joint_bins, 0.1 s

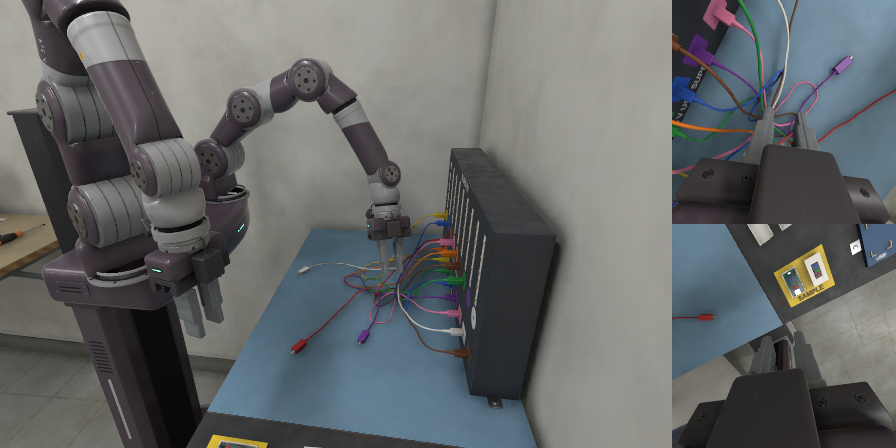R joints 28 -2 6 145 1 27 -12, 255 -292 230, 5 -2 -100, -30 -95 0, 26. L joints -2 41 15 93 43 29 -106, 513 101 110, 13 -33 -93, -94 -35 -1, 26. Torso joints 732. Base. Camera 526 -681 562, -17 90 -40, 98 17 -3

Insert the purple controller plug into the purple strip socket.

128 125 133 125 128 129 128 70 121 137 116 134 129 128 119 70 128 128 128 128
